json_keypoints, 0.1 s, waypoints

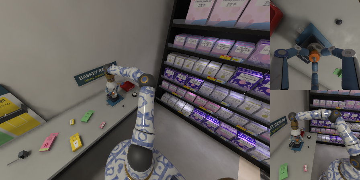R 552 -193 82, 0 -1 -100, -28 96 -1, 36, tips 0 -27 133, 22 13 133, -22 12 132. Base. Camera 0 91 649, 53 -53 -66, -71 -71 0
{"arm": {"points": [551.2, -191.6, 202.5, 559.6, -219.5, 82.8, 543.9, -165.7, 82.2], "thumb": [0.0, -26.7, 132.6], "index": [22.4, 13.0, 133.1], "middle": [-22.3, 12.3, 132.2]}, "base": [0.0, 0.0, 0.000]}

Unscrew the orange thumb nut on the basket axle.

{"arm": {"points": [551.0, -191.5, 202.1, 545.5, -220.0, 82.2, 558.1, -164.2, 82.0], "thumb": [0.0, -26.3, 132.6], "index": [23.4, 12.7, 133.0], "middle": [-22.7, 12.5, 132.2]}, "base": [-0.1, 0.2, 0.000]}
